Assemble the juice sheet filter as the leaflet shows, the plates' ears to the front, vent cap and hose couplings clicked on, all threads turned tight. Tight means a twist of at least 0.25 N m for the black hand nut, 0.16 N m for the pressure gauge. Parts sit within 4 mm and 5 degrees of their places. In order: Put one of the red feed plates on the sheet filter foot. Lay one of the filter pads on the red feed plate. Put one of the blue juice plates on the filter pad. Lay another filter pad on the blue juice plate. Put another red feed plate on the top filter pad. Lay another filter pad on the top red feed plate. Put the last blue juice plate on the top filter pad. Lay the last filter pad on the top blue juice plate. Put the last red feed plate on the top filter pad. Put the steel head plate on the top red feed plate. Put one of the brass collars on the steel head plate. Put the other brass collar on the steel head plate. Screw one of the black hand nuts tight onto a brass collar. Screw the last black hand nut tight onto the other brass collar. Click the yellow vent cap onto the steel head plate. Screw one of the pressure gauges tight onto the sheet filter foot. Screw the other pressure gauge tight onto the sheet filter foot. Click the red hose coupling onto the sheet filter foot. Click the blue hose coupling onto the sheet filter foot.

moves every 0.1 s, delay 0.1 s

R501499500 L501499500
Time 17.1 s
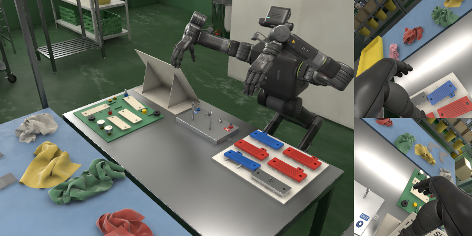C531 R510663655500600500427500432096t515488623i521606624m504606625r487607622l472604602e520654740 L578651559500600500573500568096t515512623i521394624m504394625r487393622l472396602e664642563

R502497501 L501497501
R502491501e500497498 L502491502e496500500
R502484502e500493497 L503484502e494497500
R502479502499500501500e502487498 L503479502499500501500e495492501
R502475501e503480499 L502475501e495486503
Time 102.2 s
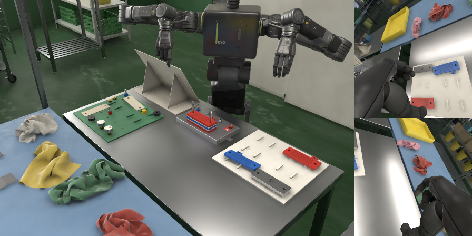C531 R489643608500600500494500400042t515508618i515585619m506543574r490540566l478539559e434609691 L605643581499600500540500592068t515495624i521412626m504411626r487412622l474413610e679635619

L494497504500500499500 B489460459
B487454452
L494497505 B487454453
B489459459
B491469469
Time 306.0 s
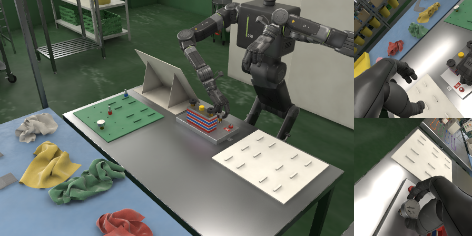C531 R554720622500600501567500425036t509520624i525570626m507572625r490542556l478542551e512652709 L583643594500600501586500551046t515484624i524423625m506422625r490460566l478461559e676616583

Rt501499500i500502500m500502500
Rt502495500i500505500m500505500r500499502l500499501
R500499501t504491500i499509500m500509500r500497503l500498504
Rt504495500i499506500m500506500r499499506l500499503
R500499501t503499500m500501500r499500504l501498503
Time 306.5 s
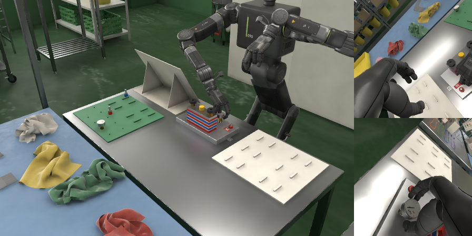C531 R554721622500600501566500425052t513513624i524579626m507581626r491540560l478540554e512652709 L583643594500600501586500551046t515484624i524423625m506422625r490460566l478461559e676616583

R500496501r500499503l501499504
R500482501r500500502l501499504e496487499
R500465502500501500500t501501500r500500502l500500503
R499452502500508500500r500500502l500500502
R498448505500517500500r500500502
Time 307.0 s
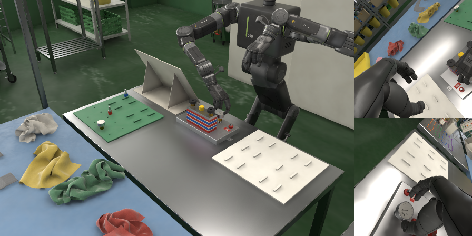C531 R553706622500600501560500420050t515514624i524579626m507579626r490540564l479539559e509644710 L583643594500600501586500551046t515484624i524423625m506422625r490460566l478461559e677616583

R489451516500522500500
R479458529500524500500r500501501
R473463536500524500500e482471542
R473465538500524500500
R473466538500523500500
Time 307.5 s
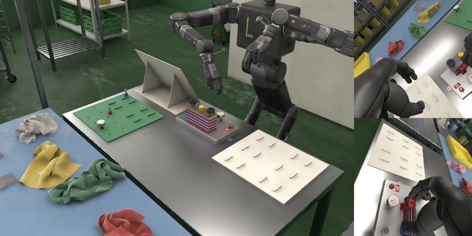C531 R543687635500600500526500403050t515514624i524579626m507579626r490540566l479539559e501628727 L583643595500600501586500551046t515484624i524423625m506422625r490460566l478461559e676616583

R473467537500524499500
R472467537501524499500
R472467538501524500500
R472466538501524500500e501480541
R472467538501523500500
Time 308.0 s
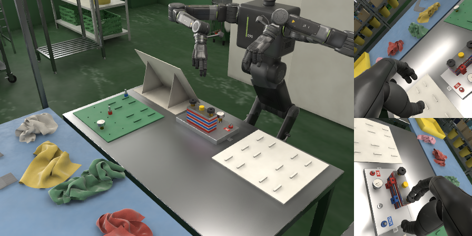C531 R529671654500600499484499401050t515514624i524579626m507579626r490540566l479539559e499620750 L583643594500600501586500551046t515484624i524423625m506422625r490460566l478461559e677616583

R471467538501524500500
R472468538501524500500
R471467538501524500500
R472467537501522500500
R473469535501517499500e511490531
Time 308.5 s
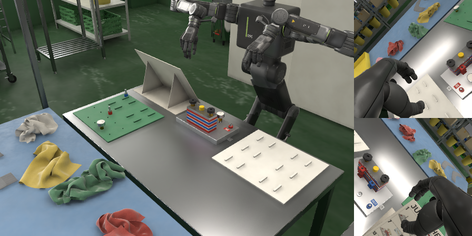C531 R513652675500600499442499418050t515514624i524579626m507579626r490540566l479539559e503614769 L583643595500600501586500551046t515484624i524423625m506422625r490460566l478461559e677616583

R476473532501511499500
R480477527
R484482521501502500500
R491489512
hold
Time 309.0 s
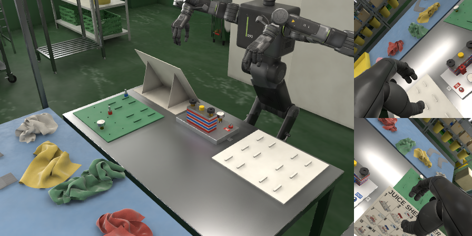C531 R505643685500600500437500423050t515514624i524579626m507579626r490540566l479539559e507613781 L583643595500600500586500551046t515484624i524423625m506422625r490460566l478461559e677616583

R500499500
hold
hold
hold
hold
B505497495
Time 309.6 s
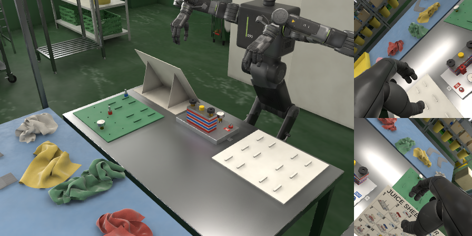C531 R505643685500600500437500423050t515514624i524579626m507579626r490540566l479539559e507613781 L583643595500600500586500551046t515484624i524423625m506422625r490460566l478461559e677616583

B514491487
B525485477
B534479469
B541474462
B547470455
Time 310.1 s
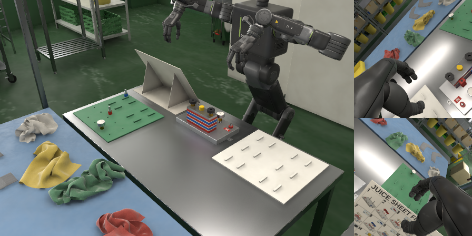C531 R483644695500600500428500430050t515514624i524579626m507579626r490540566l479539559e498613789 L550643597500600501591500541046t515484624i524423625m506422625r490460566l478461559e647616576

B551468451
B554465448
B554465449
B552466450
B550468452
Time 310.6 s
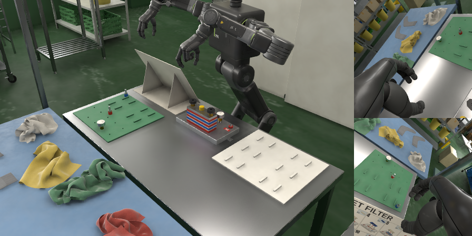C531 R449644719500600500416501445050t515514624i524579626m507579626r490540566l479539559e482613807 L496643609500600501597500522046t515484624i524423625m506422625r490460566l478461559e588616570

B545472458
B538476464
B529482472
B520488481
B510494491
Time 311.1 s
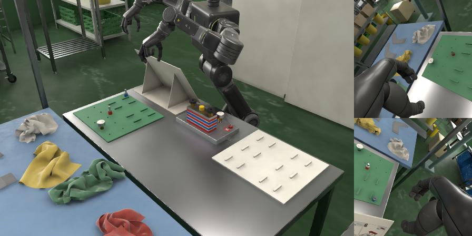C531 R432644735501600500411501455050t515514624i524579626m507579626r490540566l479539559e474613821 L467643621501600500599499512046t515484624i524423625m506422625r490460566l478461559e549616572

hold
hold
hold
hold
hold
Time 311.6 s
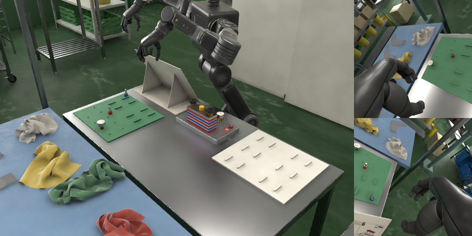C531 R433643735500600500411500455050t515514624i524579626m507579626r490540566l479539559e473613821 L467643620500600500599500511046t515484624i524423625m506422625r490460566l478461559e548616572

hold
hold
hold
L499501500t500501500i500499500m500499500
L488511499t500503500i500497500m500497500
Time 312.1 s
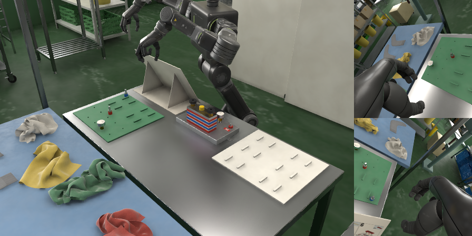C531 R432643735500600500411500455050t515514624i524579626m507579626r490540566l479539559e473613821 L466644621500600500599500511047t515484624i524422625m506422625r490460566l478461559e547616572

L474523499
L463533499500501500500
L457537498
L456539498500501500500
L457539498500501501500
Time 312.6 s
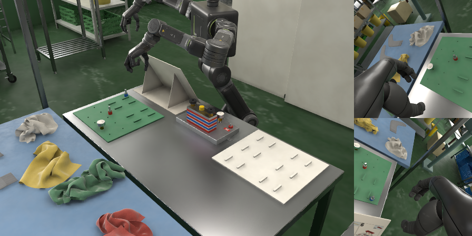C531 R432644735500600500411500455050t515514624i524579626m507579626r490540566l479539559e473613821 L448660620501600501599499510052t515486624i524420625m506420625r490460566l478461559e535622574

L457540498500502501500e469513511
L458540498e470513512
L458540498499501501500e468515515
L458540498499501501500e470519516
L458540498500502502500e468518519
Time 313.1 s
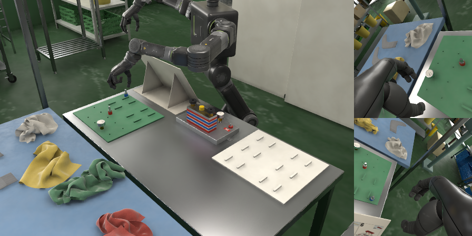C531 R432643735500600500411500455050t515514624i524579626m507579626r490540566l479539559e473612821 L426680619501600500600499508052t515486624i524420625m506419625r490460566l478461559e519629581

L459541498
L460542498500501501500
L462542498500501501500
L465541498
L470539499
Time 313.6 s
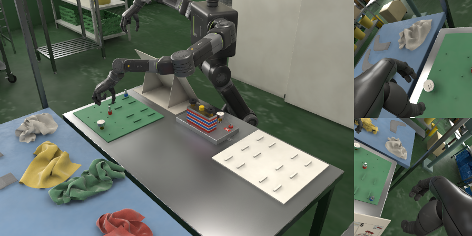C531 R432644735500600500411500455050t515514624i524579626m507579626r490540566l479539559e473613821 L406703618501600501600499505052t515486624i524420625m506419625r490460566l478461559e503640594

L479533499499500501500
L488525499
L495514499
hold
L501499499500500501500
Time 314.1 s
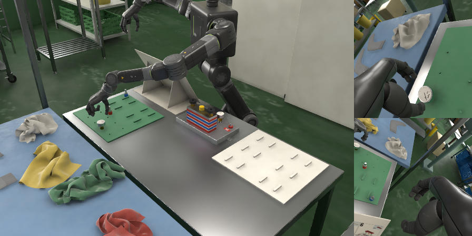C531 R432644735500600500411500455050t515514624i524579626m507579626r490540566l479539559e473613821 L399714618501600500600499505052t515486624i524420625m506419625r490460566l478461559e498647602

hold
hold
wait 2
L500498500
hold
hold
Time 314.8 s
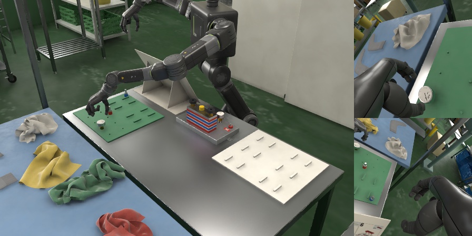C531 R432644735500600500411500455050t515514624i524579626m507579626r490540566l479539559e473613821 L399714618500600500600500505052t515486624i524420625m506419625r490460566l478461559e498647602

hold
L502509499
L502520499e499507506
L502526499
L501525500
L502521500
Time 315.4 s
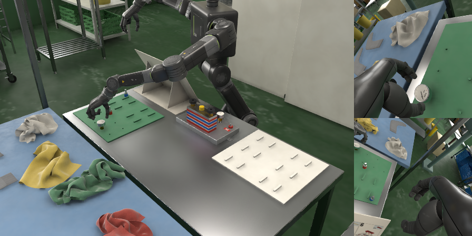C531 R432644735500600500411500455050t515514624i524579626m507579626r490540566l479539559e473613821 L399723617500600500600500505052t515486624i524420625m506419625r490460566l478461559e497651605

L502514500
L501507499
hold
hold
Lt500497500i500503500m500502500
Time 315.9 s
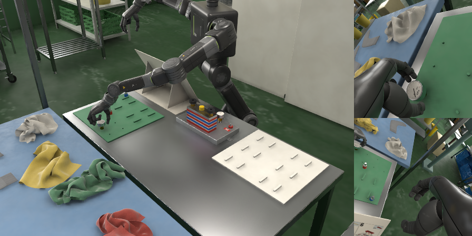C531 R432644735500600500411500455050t515514624i524579626m507579626r490540566l479539559e473613821 L399728617500600500600500505052t515486624i524420625m506420625r490460566l478461559e496653607

Lt500491500i500508500m500508500
Lt500488500i500512500m500512500
Lt500489500i500512500m500511500
Lt500499500i500500499m500499500
Lt501489497i499502498m500501498r500500498l501499499
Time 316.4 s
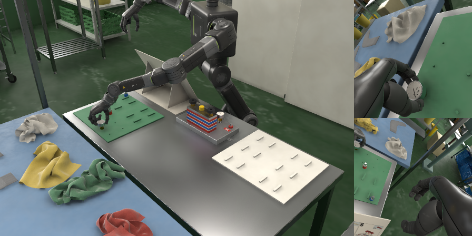C531 R432644735500600500411500455050t515514624i524579626m507579626r490540566l479539559e473613821 L399727617500600500600500505037t515480625i524429626m507428626r490460566l478461559e496653607

L502499500t502479494i498507498m499506497r500500497l501500497
Lt502476494i498511498m499510497l501500497
Lt501479495i499512498r500500497l501500497
Lt501477494i499515497m500513497r500500497
L501497499m500513496l500500498
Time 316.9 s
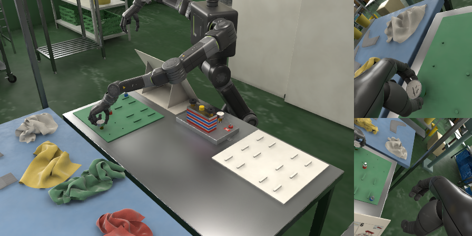C531 R432644735500600500411500455050t515514624i524579626m507579626r490540566l479539559e473613821 L399728617500600500600500505034t516477624i524428625m506427625r490460561l480461555e497653607

L501492499r500500497l500500498
L501484500
L501476500r500499497l500499498
L501471499
L501473500
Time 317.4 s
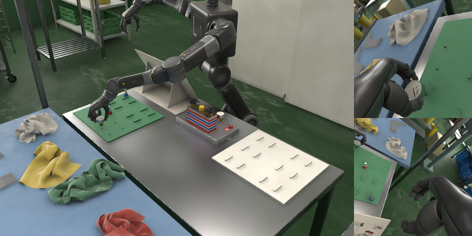C531 R432644735500600500411500455050t515514624i524579626m507579626r490540566l479539559e473613821 L399719617500600500600500505034t515477624i524429625m506428625r491459557l479460552e498649603

L501478500r499499499l500499499
L501487500
hold
Lt501476493r500499499l500499499
L501498500
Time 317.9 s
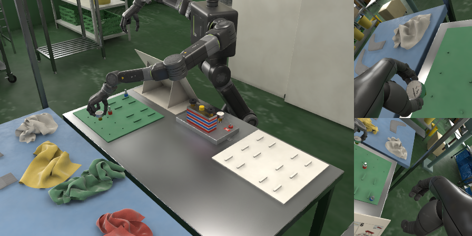C531 R432644735500600500411500455050t515514624i524579626m507579626r490540566l479539559e473613821 L399714617500600500600500505034t515477624i524429625m506428625r490458556l478459551e498647602

hold
hold
L501488500e501491497
L501479500
L501482499
hold
